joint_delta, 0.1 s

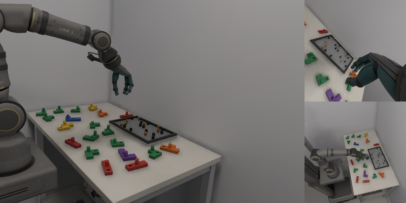R joints 2 -13 -5 115 5 41 -11, 449 -28 235, 0 0 -100, 100 0 0, 26, tips 13 19 105, 20 57 106, 5 58 105. Torso joints 524. Base. Camera -62 -772 435, 65 72 -25, 75 -66 7

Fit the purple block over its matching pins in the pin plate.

R493511475506530485445497t500502500i500500499m500498500
